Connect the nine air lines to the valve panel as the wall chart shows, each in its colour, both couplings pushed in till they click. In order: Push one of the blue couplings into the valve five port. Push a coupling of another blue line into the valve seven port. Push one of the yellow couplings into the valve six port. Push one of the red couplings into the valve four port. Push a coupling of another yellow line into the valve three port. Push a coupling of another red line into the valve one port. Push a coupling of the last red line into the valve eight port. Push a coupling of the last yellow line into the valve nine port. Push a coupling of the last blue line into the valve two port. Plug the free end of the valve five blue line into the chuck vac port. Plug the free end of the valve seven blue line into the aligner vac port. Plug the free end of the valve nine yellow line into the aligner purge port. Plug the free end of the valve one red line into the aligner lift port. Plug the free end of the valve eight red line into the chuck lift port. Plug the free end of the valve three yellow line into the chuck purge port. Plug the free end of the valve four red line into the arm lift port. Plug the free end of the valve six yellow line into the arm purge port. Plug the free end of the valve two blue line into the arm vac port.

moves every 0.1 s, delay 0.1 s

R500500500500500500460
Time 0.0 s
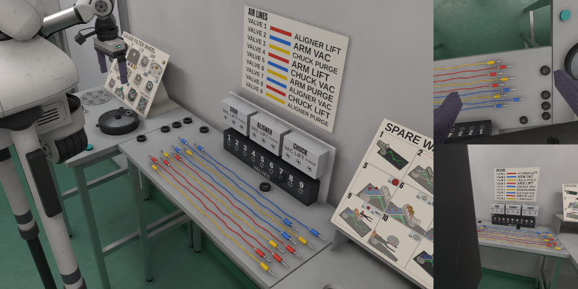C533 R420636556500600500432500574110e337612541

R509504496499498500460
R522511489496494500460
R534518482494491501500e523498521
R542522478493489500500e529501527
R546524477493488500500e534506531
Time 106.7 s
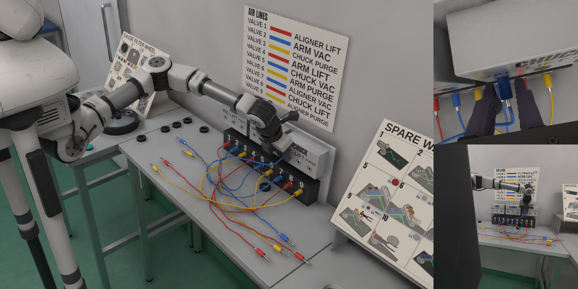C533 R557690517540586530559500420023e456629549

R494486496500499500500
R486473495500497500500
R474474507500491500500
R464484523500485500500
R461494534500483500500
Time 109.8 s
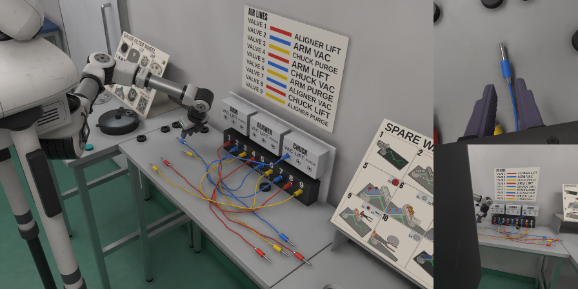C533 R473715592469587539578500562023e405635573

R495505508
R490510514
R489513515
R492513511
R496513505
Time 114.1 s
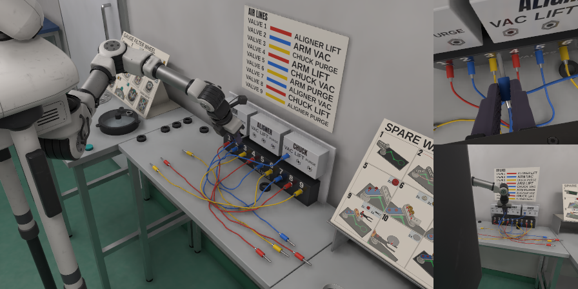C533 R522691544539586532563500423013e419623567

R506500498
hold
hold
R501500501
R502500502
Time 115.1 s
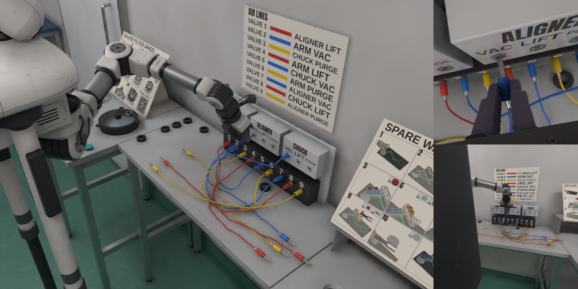C533 R528690546540587530560500420013e423624567

R511501509
R512501510
R512501510
R510501508
hold
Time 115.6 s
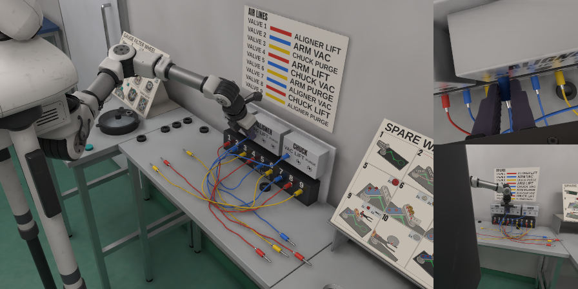C533 R533690550539587530560500420013e426626566

hold
R501501502
R499500500
R498500499
hold
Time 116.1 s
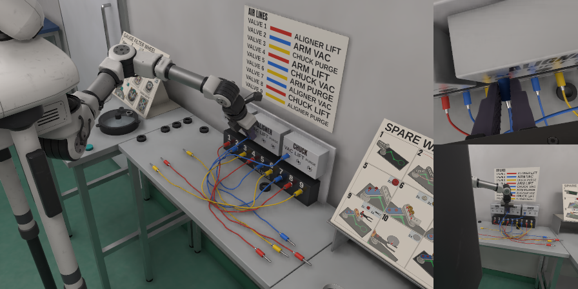C533 R533690550540586530560500420013e426626566

R499500499500500500500
hold
R499500499500500500515
R498500499500500500510
hold
hold
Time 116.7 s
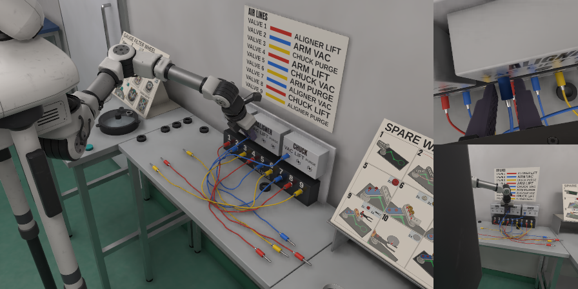C533 R533691549540586530560500420025e426626566

hold
hold
R493485496500498500500
R484472492500496500500
R472475492500490500500
R462486497500484500500e481497504
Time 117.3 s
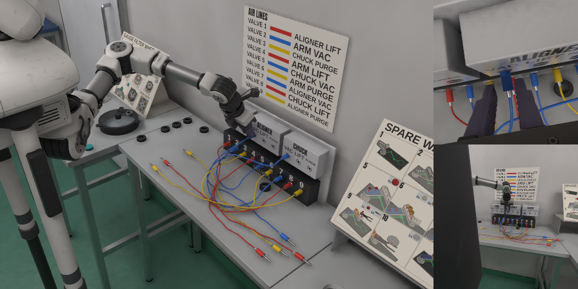C533 R529685548540586531562500422023e423622566

R458495501499481501500e480503506
R457501504499480501500
R457503504500480500500
R457503503500480500500
R457503503500480501500e483508505
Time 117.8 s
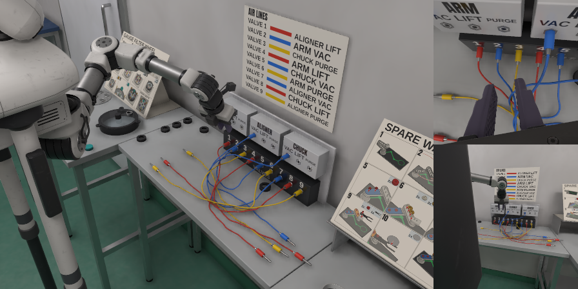C533 R508681549528586542584499446023e412619568

R458503503500480501500e483514507
R458505503500480501500
R459506502500480501500
R461509501500480500500e485495499
R463512500500480500500e487493498
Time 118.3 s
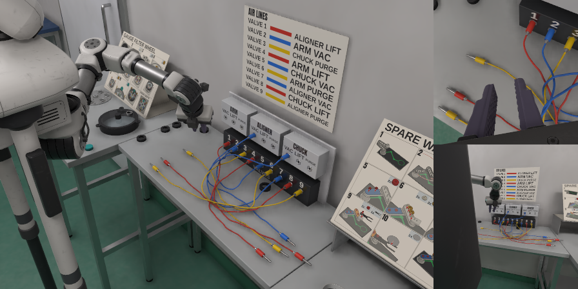C533 R484684551509586549598499483023e401621570

R465516499500480501500e490497500
R467519498499480501500e493503501
R469522497499481501500e495508502
R472525496500481500500
R474528494500480500500
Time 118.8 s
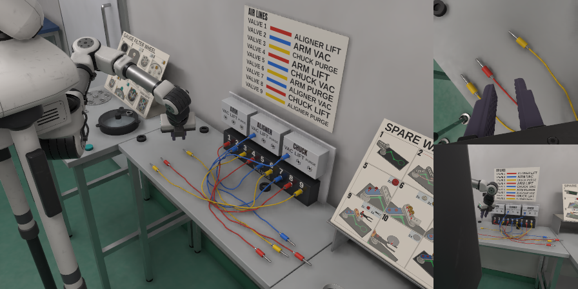C533 R467692550493587549599500515023e397622570

R475530494500480500500
R477533493500481501500
R478533493500481501500
R481529494500484500500e503510502
R485522495500487500500e504498500
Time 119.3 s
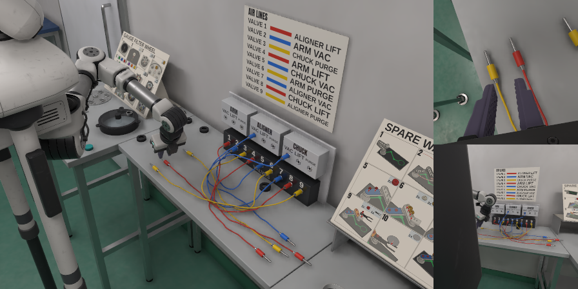C533 R454709548475586544587500549023e398631572

R492511497e504495499
R498504499e500498500
Re499499500
hold
hold
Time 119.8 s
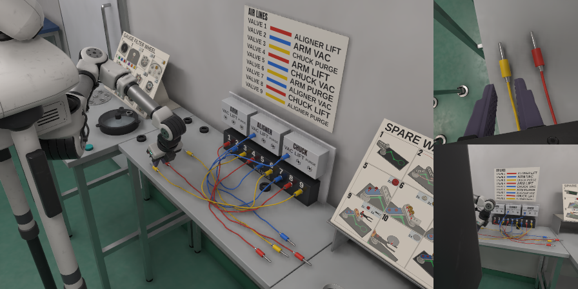C533 R450715547471586541581500559023e399630572

hold
R494505508500499500497
R489511515499498500500
R488513516499498500500
R491513512
R496514506
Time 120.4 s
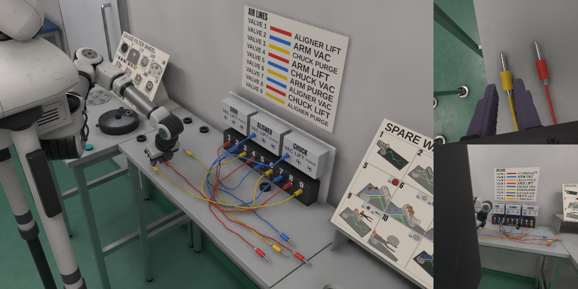C533 R447718551470587539580500560020e394631572

R499514501
R500514500
R500513500
R500508500
R500503500
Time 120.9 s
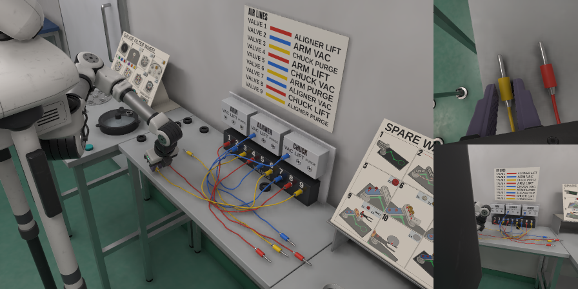C533 R446726553470587539580500561020e394636573

hold
R500501500500500500480
hold
hold
hold
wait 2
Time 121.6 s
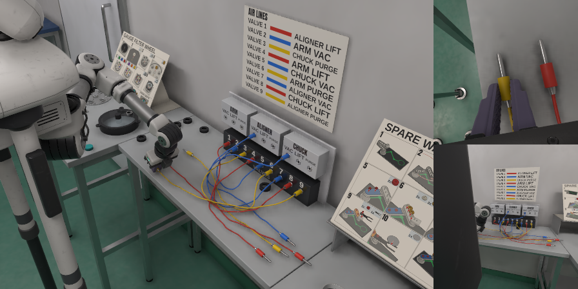C533 R446726553470587540580500560013e394636573

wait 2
R500485500500502500500
R502468501500504500500
R508456502500509500500
R514453504500513500500
R520455506500516500500
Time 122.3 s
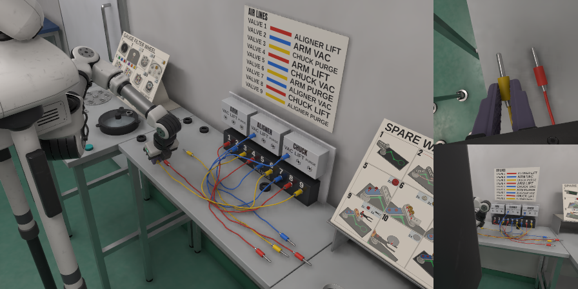C533 R448715553473587542584500555012e392628572

R524459507500518500500
R526462506500518500500
R528465503500518500500
R531470500500519500500e505503502
R533476497500519500500e511511505
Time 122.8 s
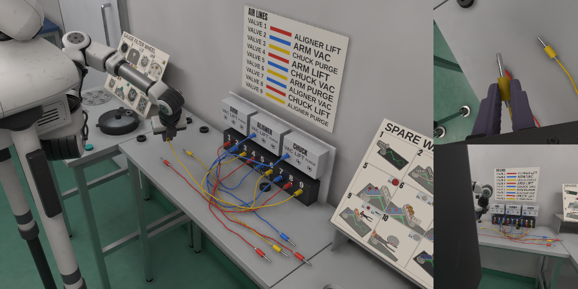C533 R462691555489587548597500522012e391616568

R536483493500518500500e518507504
R539487490501518500500
R542492485501519500500
R544496483500519499500
R545499482500518499500
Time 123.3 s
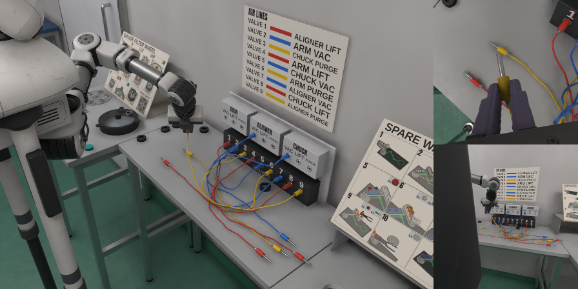C533 R480684550504587550600501492012e401617568

R545500481500518499500
R545500481500519500500
R545499481500519500500
R545499481500518499500
R545499480500518499500
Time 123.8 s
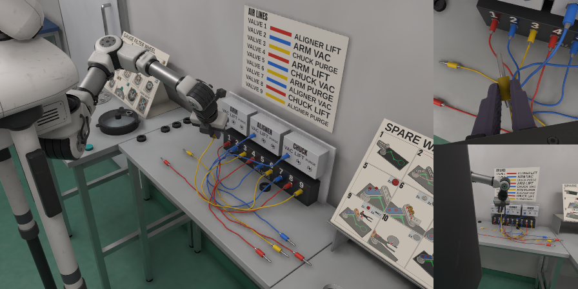C533 R506683539522587545590501456012e422620565

R545499480500519499500
R544500480500519500500
R544504481500518500500
R543509483500518499500
R535516488499515499500
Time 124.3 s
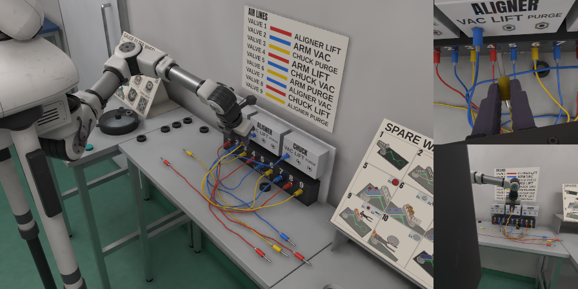C533 R527684529534587537572501431012e434623562

R524520494499510499500
R512514498500505499500
hold
R500500500500500500500
hold
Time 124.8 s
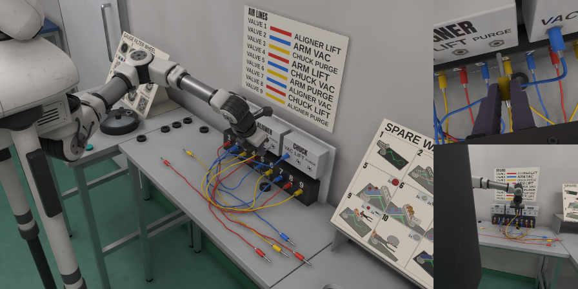C533 R538691525540586530560500420012e441629560

hold
hold
R501499500
R504499502
R508500506
R510501508
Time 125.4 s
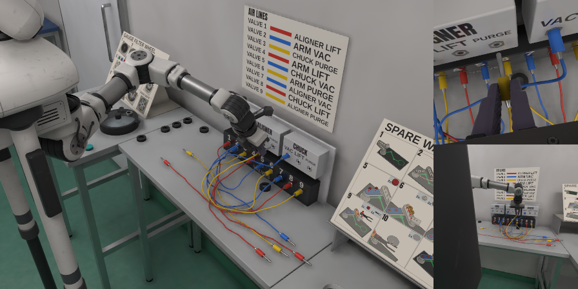C533 R539690525540587530560500420012e442629559

R511500509
R511500509
R511500509
R512500510500500500500
R512500510
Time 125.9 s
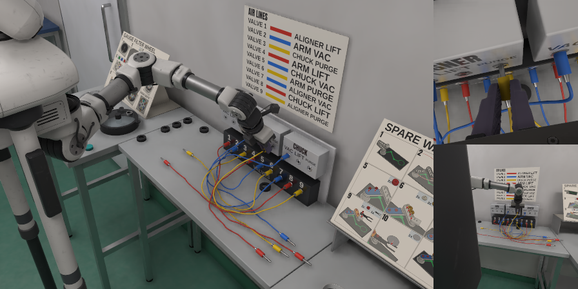C533 R544690529540587530560500420012e443630559

R511500509
hold
hold
R505500504
R503500503
R500500501
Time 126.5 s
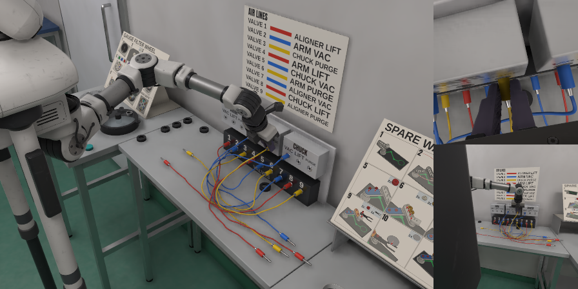C533 R547690531538588529560500420012e445631558

R499500499
hold
R499500499
hold
hold
R499500499500500500514
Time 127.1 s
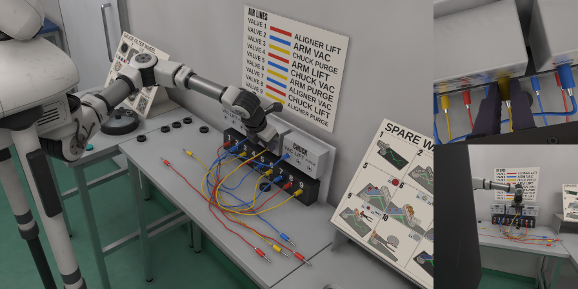C533 R547690531540587530560500420012e444630558

R499500499500500500511
hold
hold
hold
hold
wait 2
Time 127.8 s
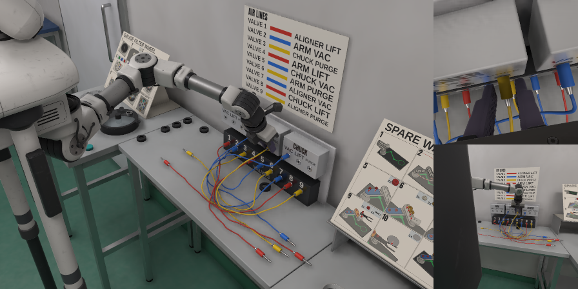C533 R546690531540587530560500420023e444630558

R494485494500502500500
R488472486500505500500
R487474474500510500500
R491486464500515500500
R495496459500519501500
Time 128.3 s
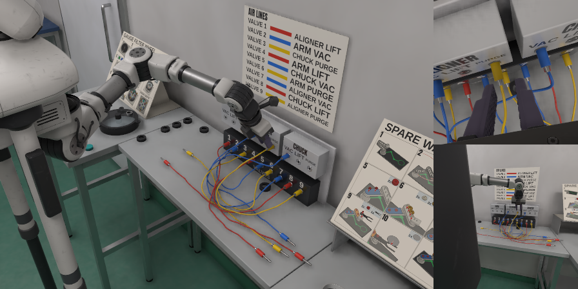C533 R542682523543587526551500414023e441626559

R497500459500520500500
R497502459499520500500
R496503459499520500500
R496503459500520500500
R496503459500519500500
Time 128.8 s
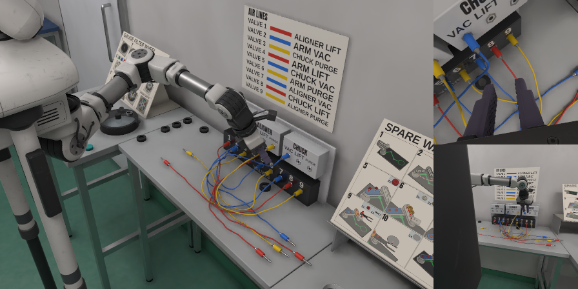C533 R539682501549587509517500401023e443627558

R496504460500519500500
R496506462500520500500
R495509464499520500500
R494512466499520500500
R494516468500519500500
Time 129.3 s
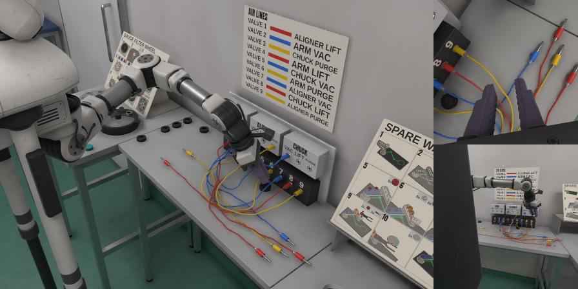C533 R536685481549587491481500402023e448630556

R493519469500519500500
R492522472500520500500
R492524475499520500500
R491528477499520500500
R491531479500520500500
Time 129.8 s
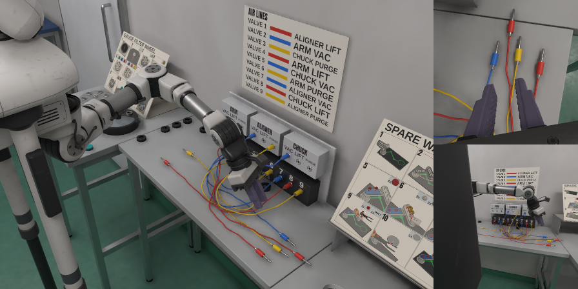C533 R532696466543587474447500415023e452638554

R490533480500519500500
R490532481500519500500
R491528484500516500500
R493522488500513500500
R497512494500507500500
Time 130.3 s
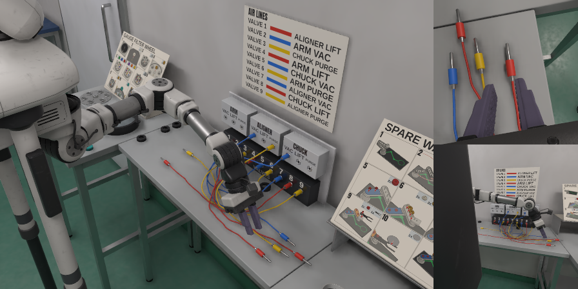C533 R527713456532587462423500437023e455649553

R499504498
hold
hold
R506505492500500500497
R512511486
R512514485
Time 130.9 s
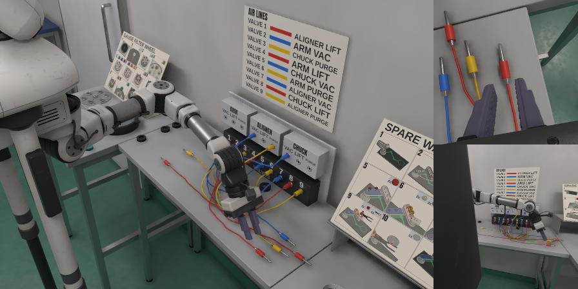C533 R527715454530587460420500440023e457652551

R508514490
R504514495
R502514499500500500500
R501514500
R500513500
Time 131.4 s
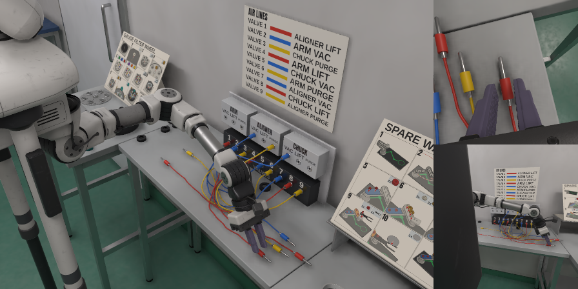C533 R531723450530587460420500440020e461656546

R500508500
hold
R500501500
R500501500500500500480
hold
hold
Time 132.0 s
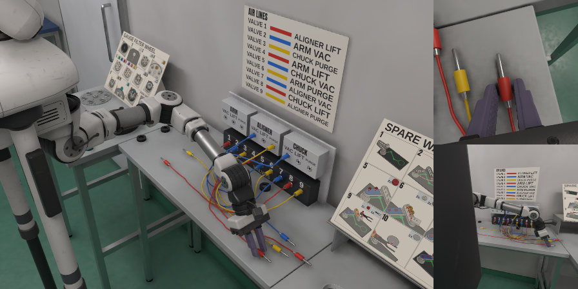C533 R531726450530587460420500440020e461658546

R500501500
hold
hold
R501484501500497500500
R502466503500494500500
R504454508500489500500
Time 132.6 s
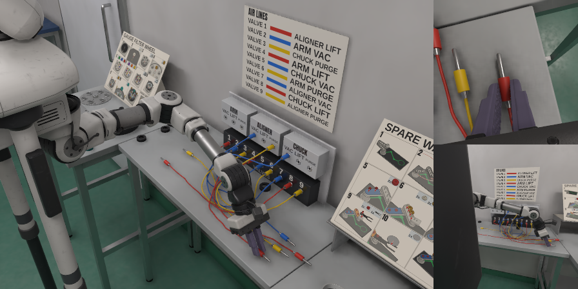C533 R531724450531587460421500439012e461657546

R507452514500485500500
R509454518500482500500
R510459521500481500500
R509463523500480500500
R508466526500480500500
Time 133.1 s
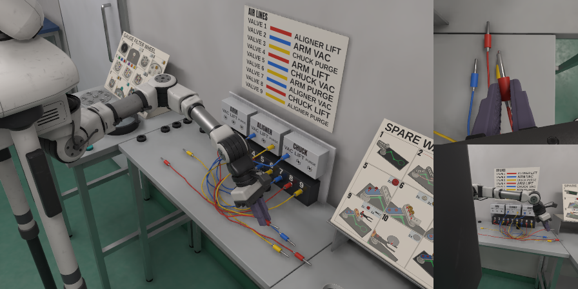C533 R535700457540587470441500420012e459643549

R506471529500480500500
R504476532500480500500
R501483536500481500500
R498488540500481500500
R496493543500480500500
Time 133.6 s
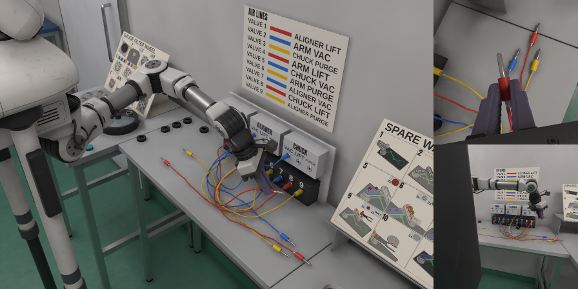C533 R538686473548586486473500404012e453633553

R494496545501480500500
R493498546501480500500
R493499547500480501500
R493499547500481501500
R493499547500481500500
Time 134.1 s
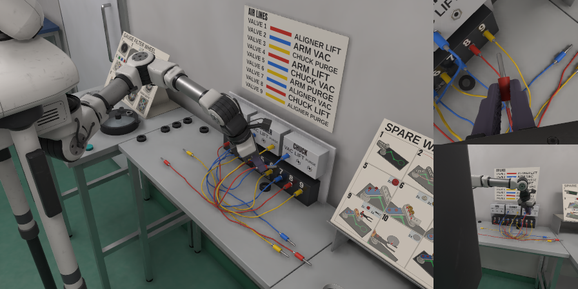C533 R535683497550587505510500401012e442629559

R492499547501480500500
R492500547501480500500
R492503546500480500500
R493508545500481500500
R496516537500484500500
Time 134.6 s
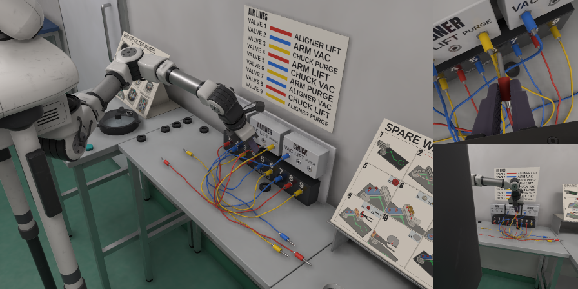C533 R532684522545587522545500411013e433628564

R499521526501488500500
R500515514
R500505504500498500500e501498499
hold
hold
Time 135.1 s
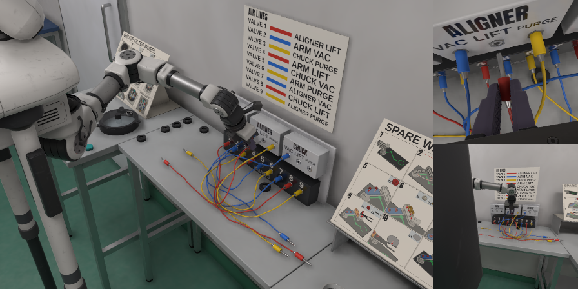C533 R531690534540586530560500420013e431629565

R501501499
R502501500500501501500
R506500503
R509500507
R511500508
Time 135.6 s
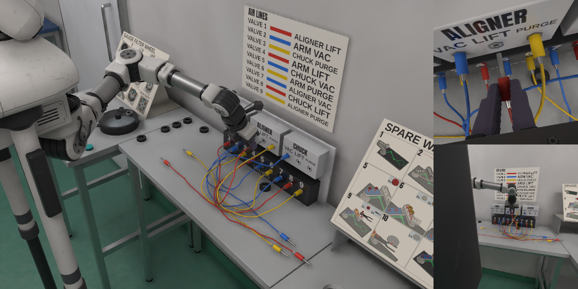C533 R532690535540587530560500420013e432629565

R511500509
R512499509500500499500
R513500509
R513500509
R513500509
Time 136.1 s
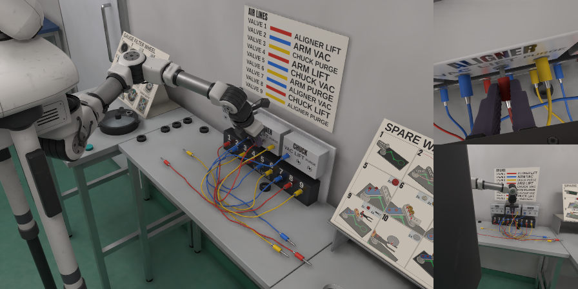C533 R538691539539587530560500420013e435631564

R510500508
hold
R505500503
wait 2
R502500501
R500501499
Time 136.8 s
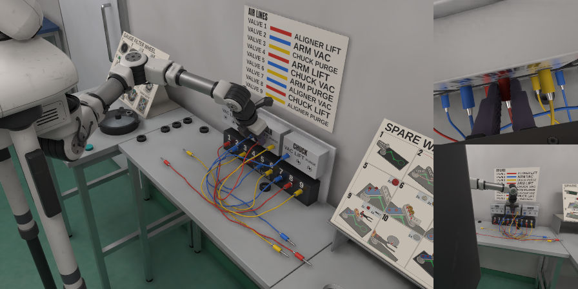C533 R540690540539587529560500420013e436631563

R499501499
hold
hold
R499501499500500500515
R499501499500500500510
hold
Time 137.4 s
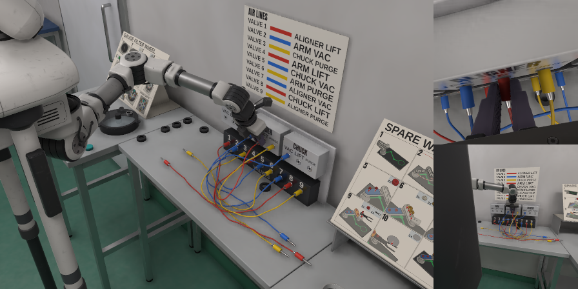C533 R540691540540587530560500420017e435631564

hold
R500499500
hold
hold
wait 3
R493486496500499500500
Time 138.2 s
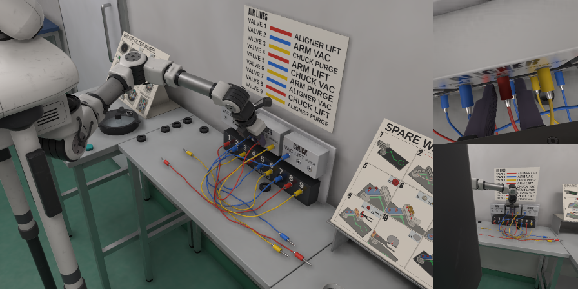C533 R540691540540587530560500420023e435631564

R484473492500496500500
R471474497500490500500
R462485505500484500500
R459495512500481500500
R459500515500480501500
